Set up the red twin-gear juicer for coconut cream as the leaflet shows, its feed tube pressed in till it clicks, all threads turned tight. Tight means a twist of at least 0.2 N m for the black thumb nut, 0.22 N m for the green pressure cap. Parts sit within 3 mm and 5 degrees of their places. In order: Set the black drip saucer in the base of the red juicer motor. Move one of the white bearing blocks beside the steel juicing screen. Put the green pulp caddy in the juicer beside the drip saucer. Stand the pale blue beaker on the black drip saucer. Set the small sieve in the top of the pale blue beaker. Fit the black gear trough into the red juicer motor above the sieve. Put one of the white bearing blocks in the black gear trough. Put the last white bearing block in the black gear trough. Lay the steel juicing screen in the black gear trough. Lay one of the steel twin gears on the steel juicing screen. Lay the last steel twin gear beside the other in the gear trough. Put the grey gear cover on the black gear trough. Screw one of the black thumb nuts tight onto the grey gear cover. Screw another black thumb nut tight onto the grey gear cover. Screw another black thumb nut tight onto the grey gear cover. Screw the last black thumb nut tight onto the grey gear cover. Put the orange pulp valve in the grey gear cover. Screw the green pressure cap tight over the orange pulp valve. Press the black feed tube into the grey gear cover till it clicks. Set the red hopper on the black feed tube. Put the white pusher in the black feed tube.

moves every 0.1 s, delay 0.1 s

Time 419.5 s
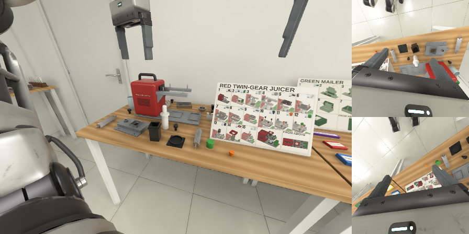C527 R558500296500600500423500564110e557474230 L471501346500600500423500564110e427480299 E540527

hold
R500498500 L500498500
R500493500e500493500 L500493500e500493500
R500487500e500485499 L500487500e499486500
R500481500e500480499 L500481500e499481500
R500476500e500480502 L500477500e502478500
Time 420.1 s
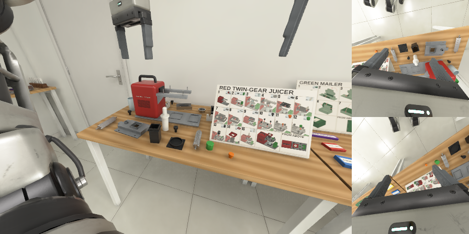C527 R559499296500600500423500564110e557475230 L471501346500600500423500564110e428481299 E540527

R500473500e499481504 L500473500e503477500
R500476500e499480502 L500476500e502478500
R500480500e500479500 L500479500e500479500
R500480500e500479500 L500480500e500479500
R500479500e500480500 L500480500e500480500
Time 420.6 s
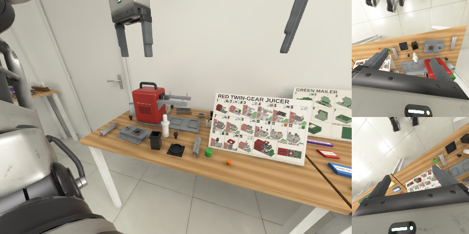C527 R558498296500600500423500564110e557475231 L471500346500600500423500564110e428481299 E540527

R500479500e500480500 L500480500e500480500
R500480500e500479500 L500480500e500480500
R500481500e500479499 L500480500e499480500
R500481500e500479500 L500480500e499480500
R500479500e500480500 L500479500e500479500
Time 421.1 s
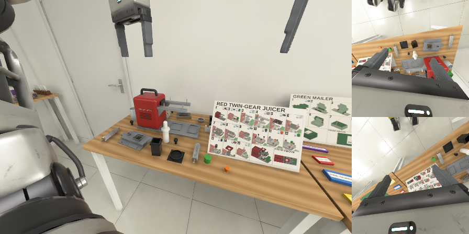C527 R558498296500600500423500564110e557474231 L471500346500600500423500564110e428480299 E540527

R500480500e501480500 L500480500e500480500
R500482500e501480499 L500482500e499480500
R500485500e501478497 L500486500e497482500
R500490500e501483497 L500491500e496487500
hold
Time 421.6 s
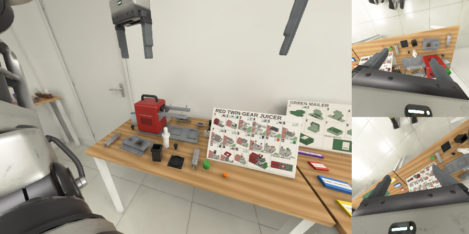C527 R558500296500600500423500564110e557474230 L471501346500600500423500564110e427480299 E540527

hold
hold
hold
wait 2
L499499500500499500500
L498499500501498500500
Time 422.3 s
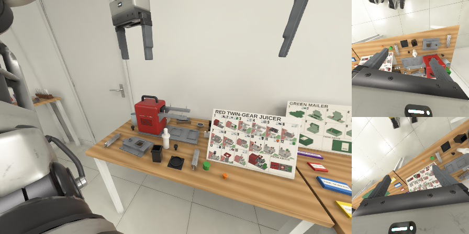C527 R558500296500600500423500564110e557474230 L471501346500600500423500564110e427480299 E540527

L497500500501496499500
L496500499502494499500
L494500499502493499500
L493500499503491499500
L492501499503489498500
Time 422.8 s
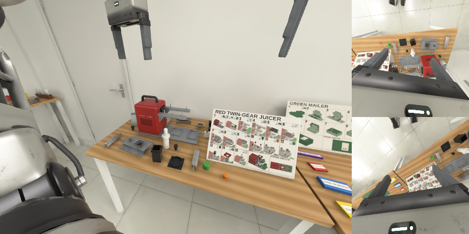C527 R558500296500600500423500564110e557474230 L469501346501600503417499556110e424481297 E540527

L491500499504488497500
L490501499504486497500
L489502498505484497500
L489502498505483496500
L490503499505483494500
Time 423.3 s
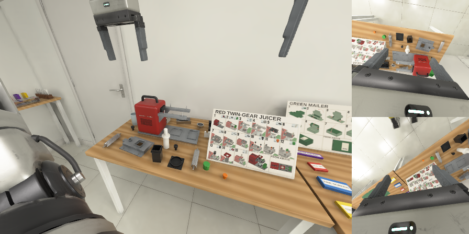C527 R558500296500600500423500564110e557474230 L463502345505599512405500533110e417483292 E540527

L492506502505482491500e480514494
L497508506506482487500e478520498
L506510513507484482500e477526503
L518510520508489477500
L527507523508495473500
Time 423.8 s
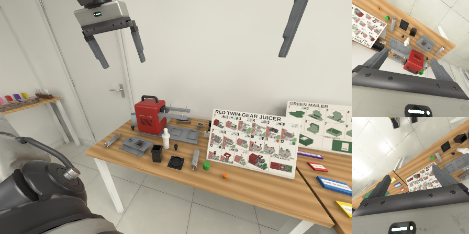C527 R558500296500600500423500564110e558474230 L465507350527592529404528502110e406495292 E540527

L534502523507498471500
L538496520506500470500
L541490516506501469500
L542483512506502466500
L541475509506502464500
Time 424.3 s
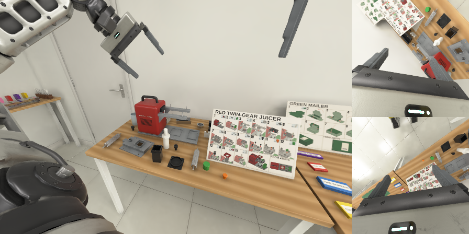C527 R558500296500600500423500564110e557474230 L485503360572558538434575508110e401515303 E540527

L538466507507502464500
L531458506509501466500
L522451505514499468500
L512446504519497470500e509523514
L503443501524495473500e507515509
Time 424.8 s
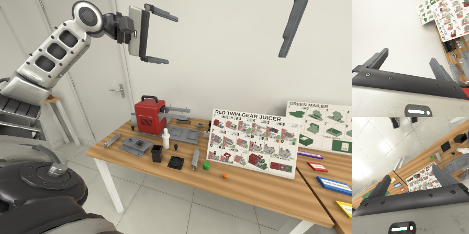C527 R558500296500600500423500564110e557474230 L499480363590497544489595528110e405532313 E540527

L495441495531492477500e504508505
L488442487537490482500e502502502
L485448481540489487500e500499499
L486458478541488491500e499498499
L491472477541487495500e501501501
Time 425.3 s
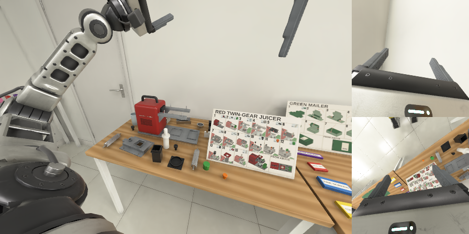C527 R558500296500600500423500564110e557474230 L494452355574443535505558582110e405533314 E540527

L497485479540486499500e503504504
Re500499499 L504495482538487501500e506505507
L512504483537488503500e509506509
Re500500500 L518510478541488505500e510504510
Re500501500 L525518478539489508500e510502509
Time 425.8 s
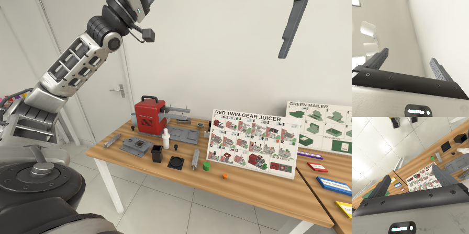C527 R558500296500600500423500564110e558473230 L498451344572430504483489598110e409536317 E540527

L528525477538491509500e510501508
Re499502501 L531532476538493511500e509499508
L532539478537494513500e509498506
L533545478538496514500e511497507
L534553479539498515500e512496508
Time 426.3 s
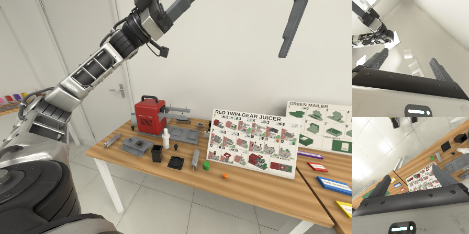C527 R558500296500600500423500564110e557473230 L512466333584452475481430569110e414534322 E540527

L532559477539501516500e511494507
L528561476539504517500e512489507
L522561477539508516500e512487507
L515561480537511516500e513487507
L509560484535512516500e512487506
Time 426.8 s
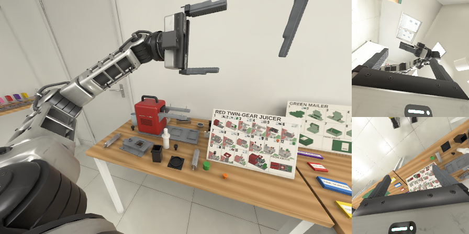C527 R558499296500600500423500564110e557474230 L528501320586512450512401496110e421529326 E540527

L502557490534512516500e512486505
L496554496532512517500e510484503
R500500500 L491550502529512517500e510483502
L487545507527512517500e509483501
L483540512526512517500e507482499
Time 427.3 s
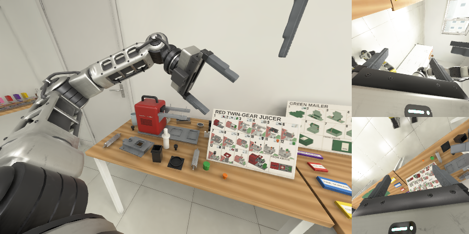C527 R558500296500600500423500564110e557474230 L526527318565560454530423444110e426521328 E540527

L480534515523511517500e506482498
L479528517521510517500e506486499
L477523519519509516500e505486498
L477518519517508515500e503485496
L477513518515507515500e503486496
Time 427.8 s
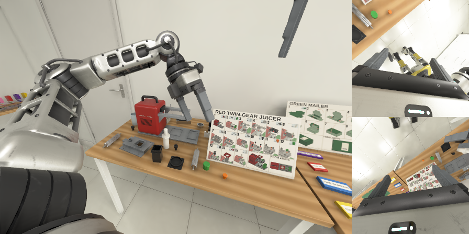C527 R558500296500600500423500564110e557474230 L515544327535590474534463414110e428513326 E540527

L478510517513506514500e503489497
L479507516511505513500e502490497
L481505514510504512500e502491497
L483502512508503510500e501492497
L485501510506503508500e500493497
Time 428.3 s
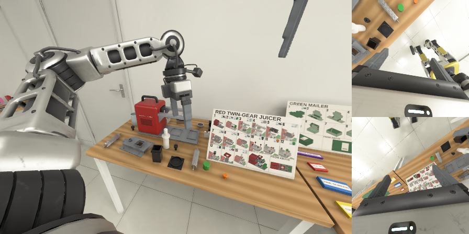C527 R558500296500600500423500564110e557474230 L502548336508599494530492405110e429508325 E540527

L488500508505502507500
L492500506504501505500
L495500504502501503500
hold
hold
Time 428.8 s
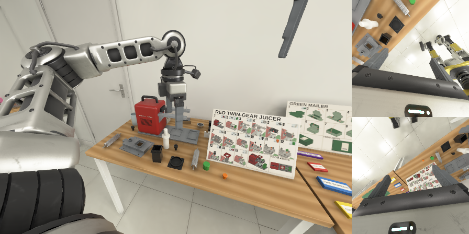C527 R558500296500600500423500564110e557474230 L498548339500600500528500404110e429506324 E540527

hold
R507502493500508500500e509498492 L500512506500503500480
R515504485500517500500e519495481 L501526513500506500500
R526508475500526500500e530492469 L502541519500510500500
R533512468500532500500e536494462 L503550522501513500500
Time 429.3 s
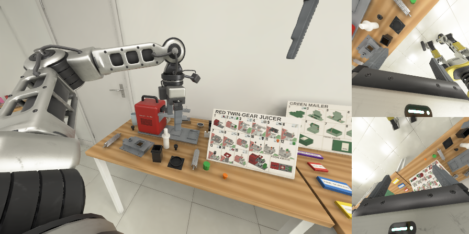C527 R565502290500600500440500580110e565471222 L499558344500600499519499402110e429510326 E540527

R534515467500535500500e538499461 L503555523501514500500
R532516469500536500500e536504465 L502557524501515500500e506522510
R530518471500536500500e534508468 L502558524500515499500e508525511
R529520472500536500500e533512470 L502558523500514499500e509526510
R527521473500536500500e532516473 L503557522501513500500
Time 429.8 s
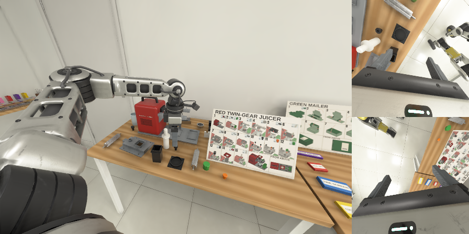C527 R582511274500600501502499600110e584474203 L500589356500600499493499400090e434522331 E540527

R526522474499536500500e528516474 L503557521501512500500
R525523475499536501500e524516475 L502557520501511499500
R525524476500536500500e523518475 L502555519501510499500
R525526476500536500500e521520475 L501546513501507500500
R524527476500536500500e520522475 L502533506
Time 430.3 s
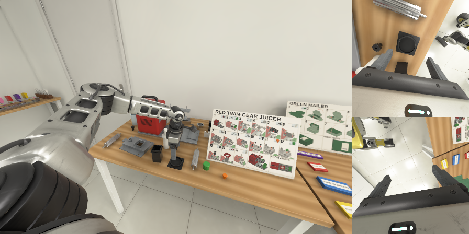C527 R596524260500600500564500577110e598484189 L501618366499600500474500404090e443532336 E540527

R524529475499536500500e520525476 L501517502500501499500
R525531475500536500500e518526475
R526535474500536500500e517529474 L500500500
R526536474500535500500e515531474 L500500500
R521530479499529500500e510526480
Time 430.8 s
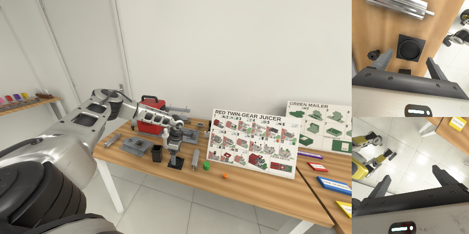C527 R608540248500600500596500526110e608499175 L501622367500600500473500404090e445534336 E540527

R514522486499521500500e508522487
R507511493500511500500
R503503498500504500500
hold
hold
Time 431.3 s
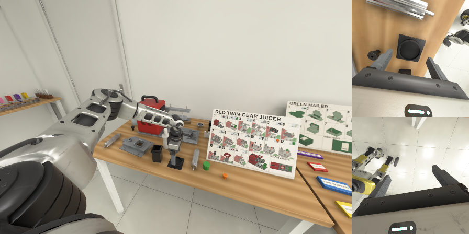C527 R613548243500600500600500500110e610505172 L501622367500600500473500404090e445534336 E540527

L501508501
L501516501
L500521501
L500522500
L500516500
